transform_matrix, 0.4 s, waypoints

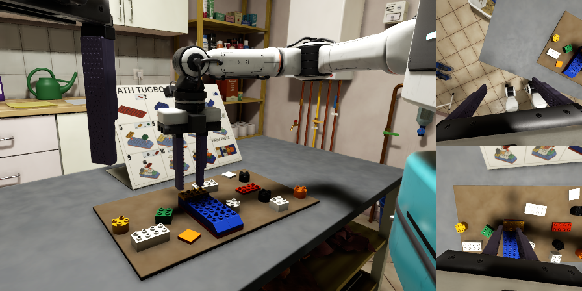R 478 -291 72, 0 0 -100, -67 -74 -1, 38. L 429 98 235, 0 0 -100, 0 -100 0, 128. Base. Camera 236 251 318, 30 -92 -26, -95 -32 3
right matrix: 0.740 -0.673 0.003 0.478 -0.673 -0.740 0.004 -0.291 0.000 -0.005 -1.000 0.072; gripper: 0.038
left matrix: 1.000 0.001 0.001 0.429 0.001 -1.000 0.000 0.098 0.001 0.000 -1.000 0.235; gripper: 0.128
base: 0.000 0.000 0.000

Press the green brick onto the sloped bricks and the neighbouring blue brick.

right matrix: 0.392 -0.920 0.000 0.500 -0.920 -0.392 0.000 -0.231 0.000 0.000 -1.000 0.062
left matrix: 1.000 0.001 0.000 0.429 0.001 -1.000 -0.001 0.099 0.000 0.001 -1.000 0.234
